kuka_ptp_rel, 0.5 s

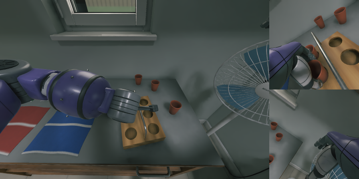R joints 37 120 23 98 114 -77 19, 444 -376 1222, 0 0 -100, 100 0 0, 96, tips 15 -12 123, 21 106 124, 4 106 125, -13 107 122. L joints 119 27 -100 131 49 -100 115, 431 32 880, 0 0 -100, -98 -20 0, 47, tips 15 -15 124, 24 -76 125, 6 -77 125, -10 -43 56. Torso joints 365. Base. Head 0 42. Camera 189 0 1251, 74 0 -67, 0 -100 0

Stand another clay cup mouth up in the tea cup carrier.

L: PTP_REL {A1 -0.52, A2 -0.04, A3 -0.44, A4 -0.22, A5 -0.76, A6 0.23, A7 0.07}
L: GRIP(31.8)
L: SET_thumb({thumb_x -0.3, thumb_y 2.3, thumb_z 1.0})
L: SET_index({index_x 0.5, index_y -1.7, index_z -0.2})
L: SET_middle({middle_x 0.2, middle_y -1.7, middle_z 0.8})
